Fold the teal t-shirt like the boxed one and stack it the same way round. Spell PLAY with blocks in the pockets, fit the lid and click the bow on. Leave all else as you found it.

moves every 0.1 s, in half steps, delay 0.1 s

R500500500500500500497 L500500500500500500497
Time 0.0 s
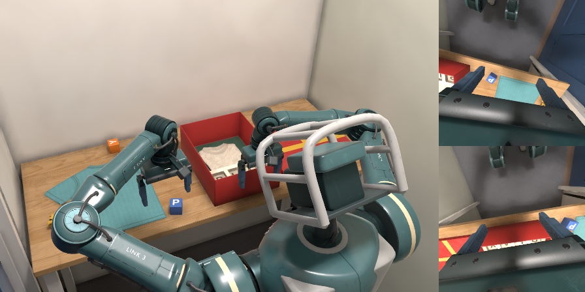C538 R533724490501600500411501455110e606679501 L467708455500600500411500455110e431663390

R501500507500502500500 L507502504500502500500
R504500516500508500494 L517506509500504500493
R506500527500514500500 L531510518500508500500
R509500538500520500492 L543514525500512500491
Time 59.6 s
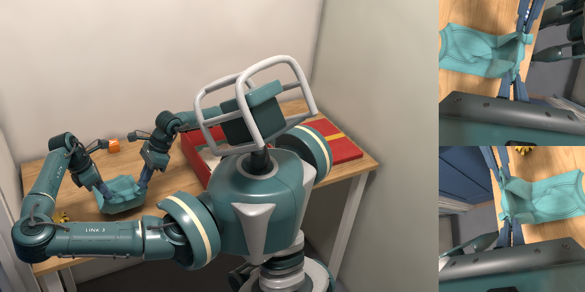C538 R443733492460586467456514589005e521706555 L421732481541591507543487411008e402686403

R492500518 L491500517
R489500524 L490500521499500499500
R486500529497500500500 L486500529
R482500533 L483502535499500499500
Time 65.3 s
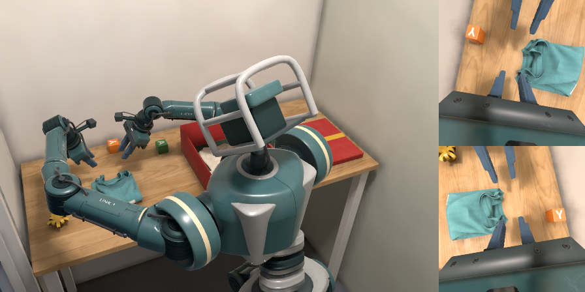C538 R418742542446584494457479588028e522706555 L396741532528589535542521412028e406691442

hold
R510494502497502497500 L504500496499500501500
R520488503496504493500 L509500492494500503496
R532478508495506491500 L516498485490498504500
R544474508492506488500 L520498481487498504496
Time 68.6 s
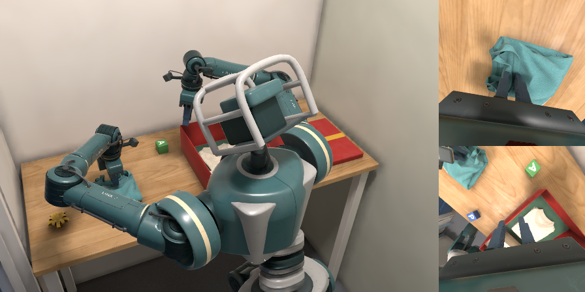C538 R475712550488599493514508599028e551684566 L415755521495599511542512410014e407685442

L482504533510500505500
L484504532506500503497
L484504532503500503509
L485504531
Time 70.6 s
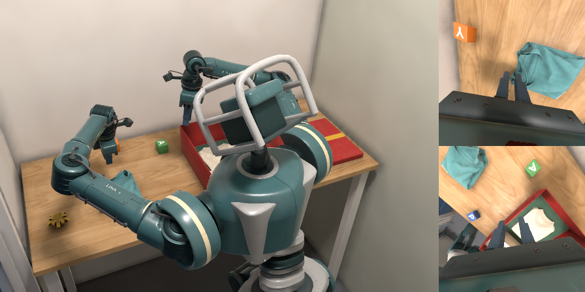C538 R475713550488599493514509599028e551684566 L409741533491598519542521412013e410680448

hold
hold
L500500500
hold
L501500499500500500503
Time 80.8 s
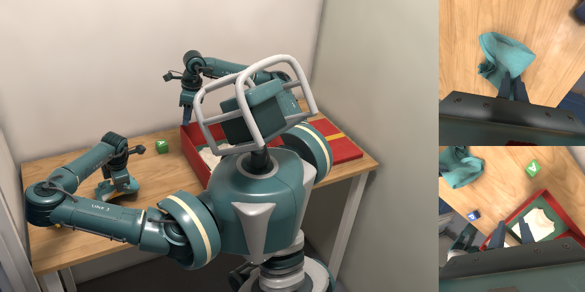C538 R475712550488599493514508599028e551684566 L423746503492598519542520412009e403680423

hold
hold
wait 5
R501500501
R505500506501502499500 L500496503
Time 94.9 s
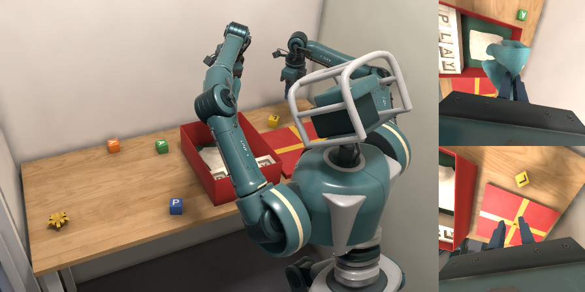C538 R570715598500600501555499584028e636682570 L505682563483593533463463585008e499645472

hold
hold
hold
hold
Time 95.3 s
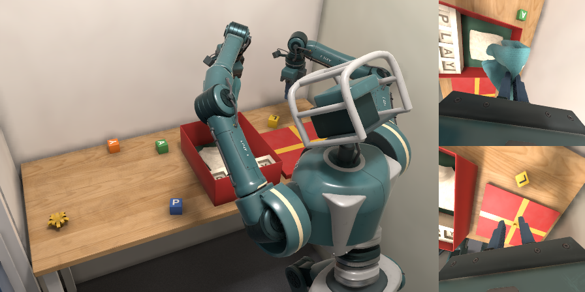C538 R570715598500600501555499584028e636682570 L505682563483593533463463585008e499645472

hold
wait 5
L497500506503500500500
L495502513504500502500
L491502522507500502500
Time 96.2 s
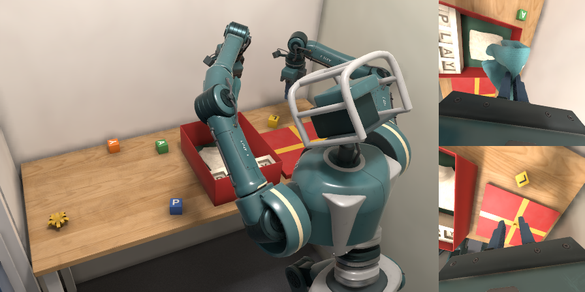C538 R570715598500600501555499584028e636682570 L505682563483593534464462585008e499645472

L488502528510500505500
L485504534513498505500
L483504541515498505500
L482506545515500505500
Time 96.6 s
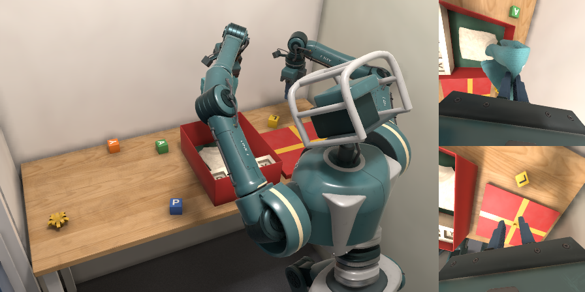C538 R570715598500600501555499584028e636682570 L503682568481590538465457583008e499646474

L483504546517500506500
L482504545517500506500
L483504543517500506500
L482504545517500506500
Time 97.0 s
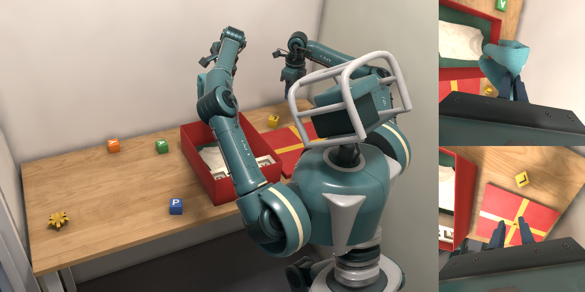C538 R570715598500600501555499584028e636682570 L499683577478585548466447578008e500649478

L480506543517500506500
L480506543517500506500
L480506543518500508500
L483508543517500509500
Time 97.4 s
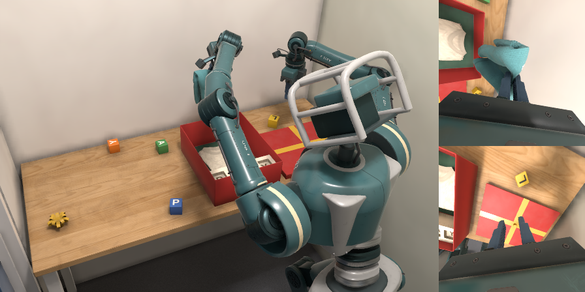C538 R570715598500600501555499584028e636682570 L495684587475577558469436571008e501653481

L482506542517498509500
L482508539517498506500
L483506535517500506500
L485506528514500506500
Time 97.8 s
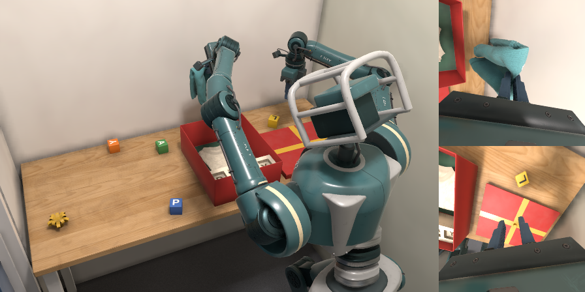C538 R570715598500600501555499584028e636682570 L492686596471568567472427562007e502657485

L488504525511500506500
L491504522510500505500
L492504518507500504500
L494500514506500503500
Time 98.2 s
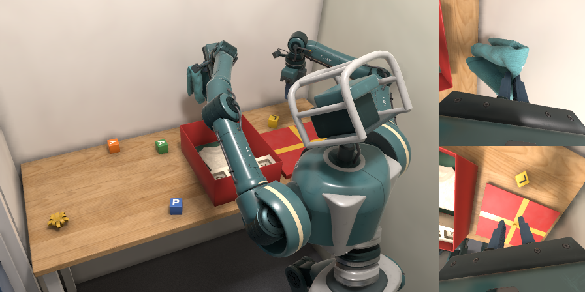C538 R570715598500600501555499584028e636682570 L489687601468561572475421556007e503660487

L495500510504500502500
L497502506
hold
hold
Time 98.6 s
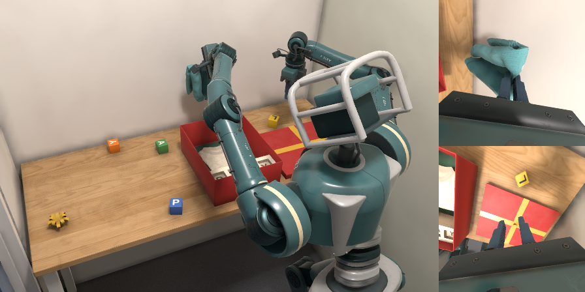C538 R570715598500600501555499584028e636682570 L488688603468559574476419554007e504662488

hold
L500498500
hold
hold
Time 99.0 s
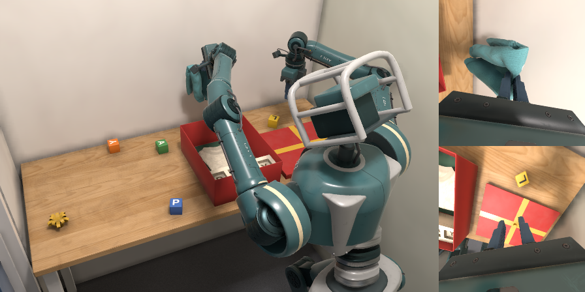C538 R570715598500600501555499584028e636682570 L488688604468559574476419554007e504662488

hold
hold
hold
hold
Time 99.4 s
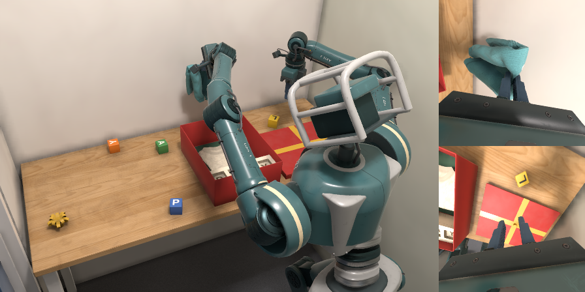C538 R570715598500600501555499584028e636682570 L488688604468559574476419554007e504662488

hold
hold
hold
hold
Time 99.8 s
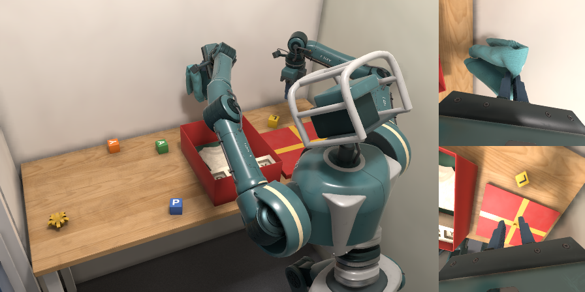C538 R570715598500600501555499584028e636682570 L488688604468559574476419554007e504662488

hold
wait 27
L500506500
L500512500
L500518500
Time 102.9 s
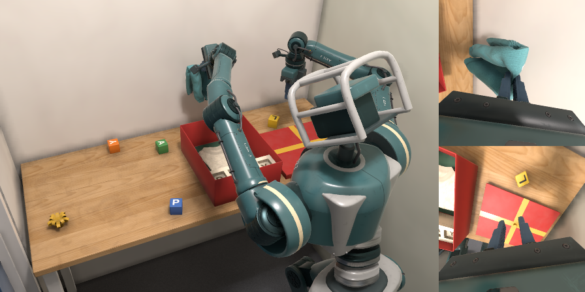C538 R570715598500600501555499584028e636682570 L488688604468559574476419554007e504662488

L500522500
L501530499
L500534497500500500500
L499538499
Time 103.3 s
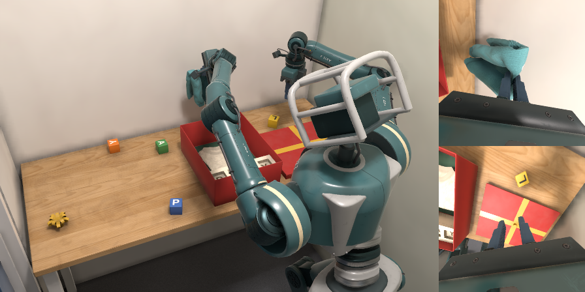C538 R570715598500600501555499584028e636682570 L488694603468559574476419554007e502662488

L500538500
L502538496
L502536493499500499500
L505534490e486506497
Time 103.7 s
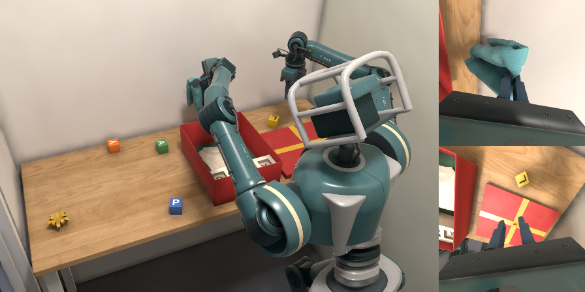C538 R570715598500600501555499584028e636682570 L488702603468559574476420554007e500663487

L506534486497500500500
L509532480
L511526476
L512522472499500499500
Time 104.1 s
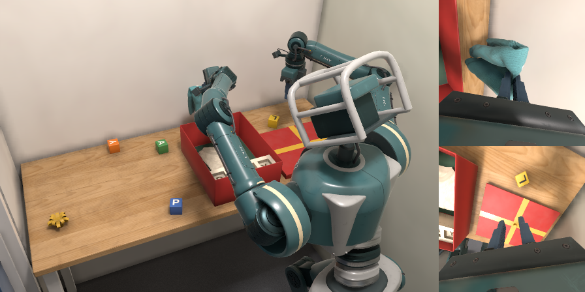C538 R570715598500600501555499584028e636682570 L489708600468561573476420556007e498663486

L512518469e481488482
L514516468497500500500e478494482
L514516468497500500500e479494484
L515516469e479494484
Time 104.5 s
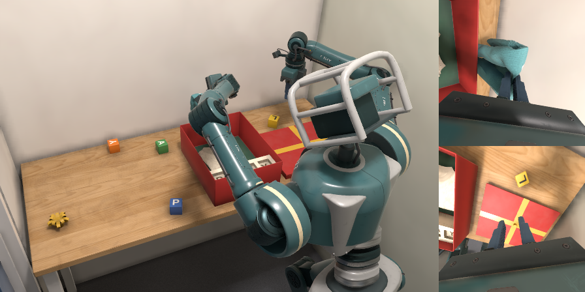C538 R570715598500600501555499584028e636682570 L492713593468562572476421557007e494661482

L514516471499500499500e476502484
L515516469497500497500e472508485
L514516468496500498500e473510487
L514516468496500498500e479504487
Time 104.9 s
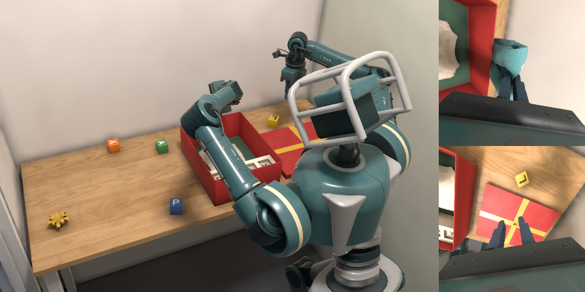C538 R570715598500600501555499584028e636682570 L495716586469564571475423558007e490661479

L514518468496500498500e486500488
L515516469496500498500e483504488
L515516469496500498500e478512488
L514518468494500497500
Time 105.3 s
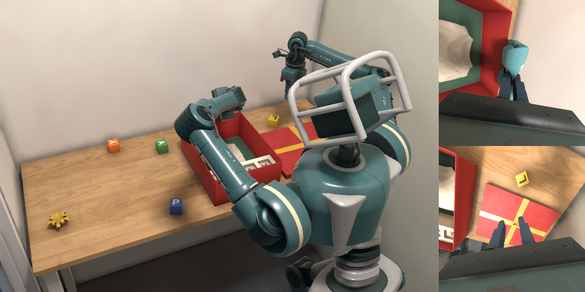C538 R570715598500600501555499584028e636682570 L498719579470566569474425561007e485661476

L514518468
L514516468494500497500
L514518468e488506490
L514516471494500497500e486510491
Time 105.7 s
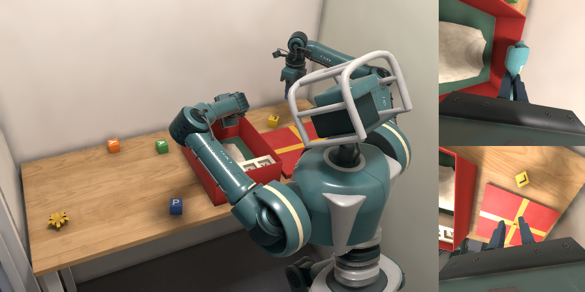C538 R570715598500600501555499584028e636681570 L501723573471569566473427563007e482662474

L512514475e486512494
L509508480496500498500e487510495
L508510482e487514495
L506508486e489516497
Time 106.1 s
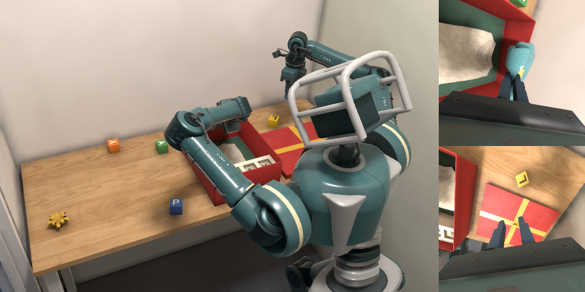C538 R570715598500600501555499584028e636681570 L503725568472571565472430565007e479664472

L505506490499498499500e490516498
L502502496
L501502499499500499500
hold
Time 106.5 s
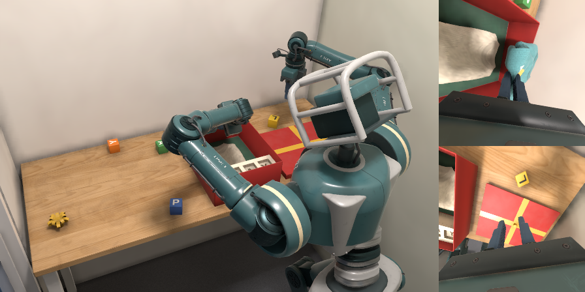C538 R570715598500600501555499584028e636682570 L504726566472572564471430565007e477667472

hold
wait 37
L500502497
L503506494497500500500
L503510492494500497500
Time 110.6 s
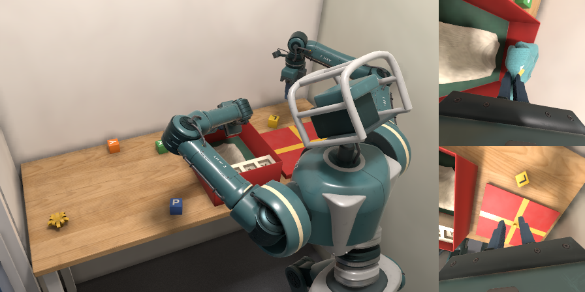C538 R570715598500600501555499584028e636682570 L504727566472572564471430566007e477667472

L505514490493500496500
L505516487492500497500
L506518483490500495500
L508520482490500495500
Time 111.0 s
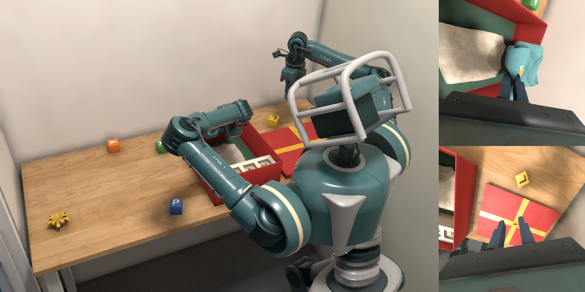C538 R570715598500600501555499584028e636682570 L505729563474576560470435570007e477668472

L506520483490500495500
L506520483490500495500
L506520483490500495500
L506522483490500495500
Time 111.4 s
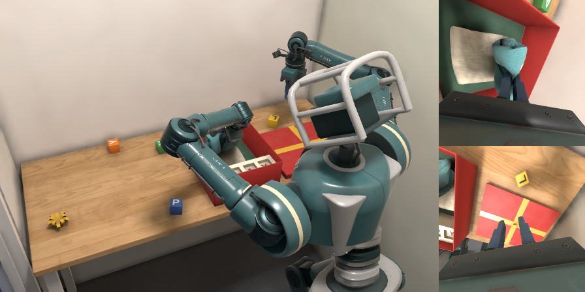C538 R570715598500600501555499584028e636682570 L507734560476581554468441574007e476669472

L506522483490500495500
L506520483489500494500
L506520483489500494500
L506520483490498495500
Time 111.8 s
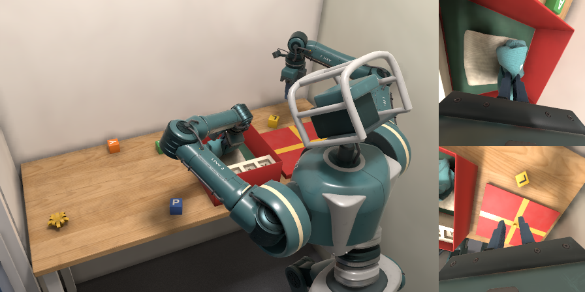C538 R570715598500600501555499584028e636682570 L508738556479585548466447578007e475671472

L506522483489500497500
L506522483489500497500
L506520483490500495500
L506520483490500495500
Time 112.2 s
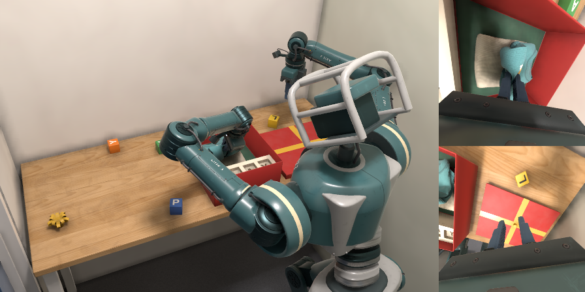C538 R570715598500600501555499584028e636682570 L509742553481589542465454581007e475672472

L506520483490500495500e501500501
L506522486490500495500e501504504
L506522486490500495500e500506503
L505522487490500495500
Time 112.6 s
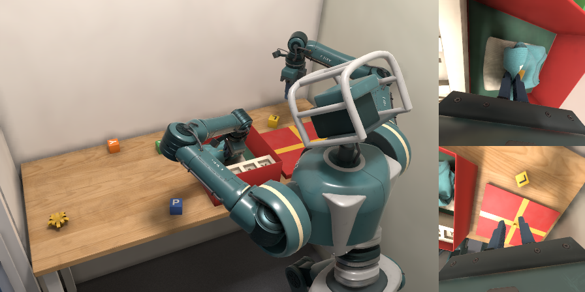C538 R570715598500600501555499584028e636681570 L510747549484592536464460584007e475673473

L503520489492500497500
L505514490493500496500
L503512492494500497500
L502508496
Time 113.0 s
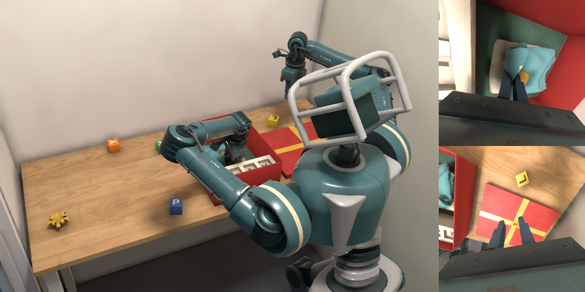C538 R570715598500600501555499584028e636682570 L511750547487594531463466586007e475675473

L502508496497500500500
hold
hold
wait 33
L501506499499498499500
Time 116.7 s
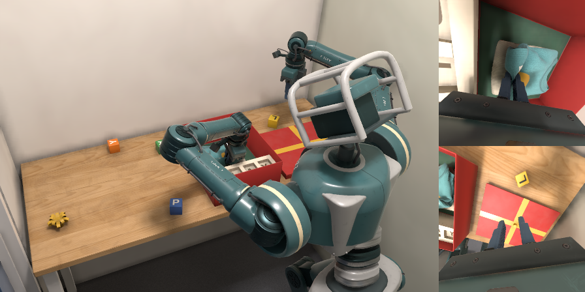C538 R570715598500600501555499584028e636682570 L511751546486594530463467587007e475676473

L506510497
L507512499497500497500
L507510499494500497511
L504508499494500497500
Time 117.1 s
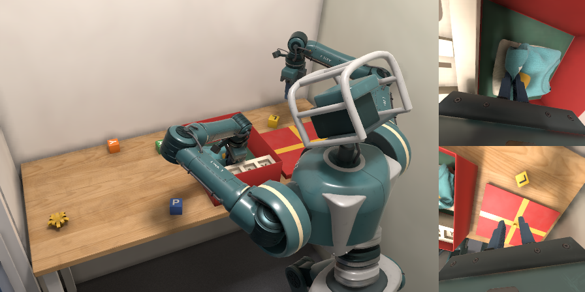C538 R570715598500600501555499584028e636682570 L512753546487595529462468587007e475677474

L504504499494500497509
L503500497494500497500
L502500496492500497500
L503500494489500494500
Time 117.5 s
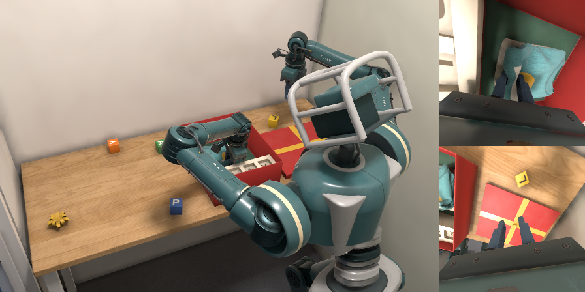C538 R570715598500600501555499584028e636682570 L513754546489596525461473588022e475678475

L503498492487500495500
L503494492489500494500
L505490490490500495500
L506486489490500495500
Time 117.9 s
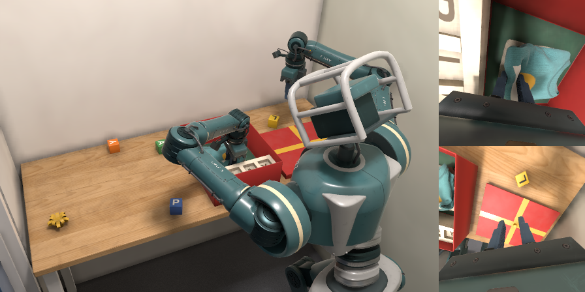C538 R570715598500600501555499584028e636682570 L514753544493598517460482590022e476678476

L509480486487500495500
L507478487489500494500
L506476489493500496500
L503474492496500498500
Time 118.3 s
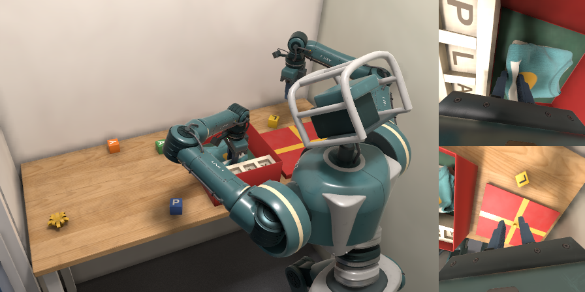C538 R570715598500600501555499584028e636682570 L515749542496599510460489591022e476678476

L502472493496500498500
L502472496
L500474497
L499476499
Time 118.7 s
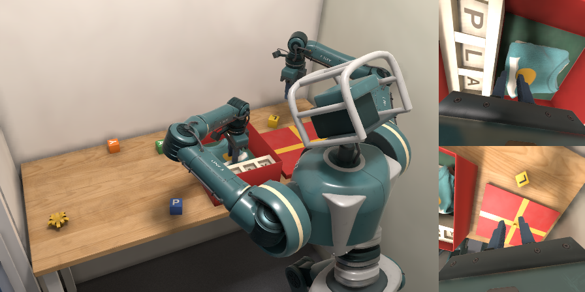C538 R570715598500600501555499584028e636682570 L515743540497600507460492591022e476675475

L497478500
L497482500
L500486500
L500490500
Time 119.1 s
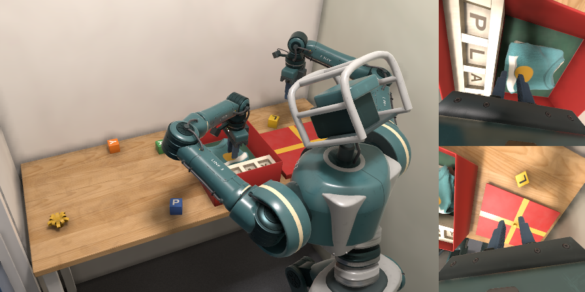C538 R570715598500600501555499584028e636682570 L515739540497600507460492591022e476673474

L500490500
L497484500
L496474501
L493466501
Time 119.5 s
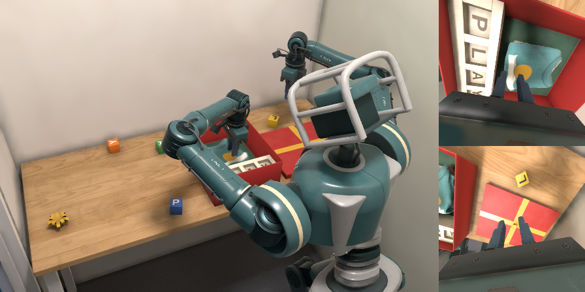C538 R570715598500600501555499584028e636682570 L515736540497600508460492591022e476672473

L493460501
L493462501
L493468501
L494476500
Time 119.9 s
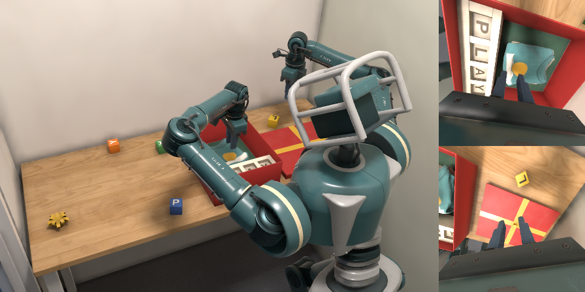C538 R570715598500600501555499584028e636682570 L513728541497600508460492591022e477669472

L497482500
L499490501
hold
hold
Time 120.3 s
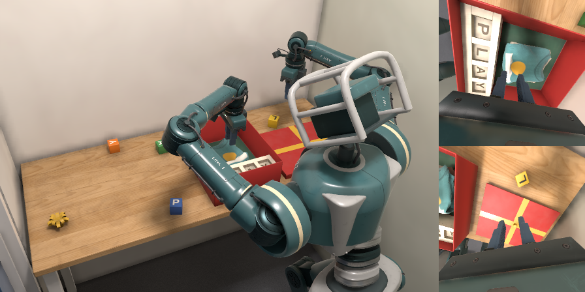C538 R570715598500600501555499584028e636682570 L513725541497600508460492591022e477667471

hold
R500502503500494500500 L495500494500502500500
R498504504500488500504 L489500488500504500505
R497506508500482500500 L479500481497504500500
R495508510500478500508 L474498475497504500510
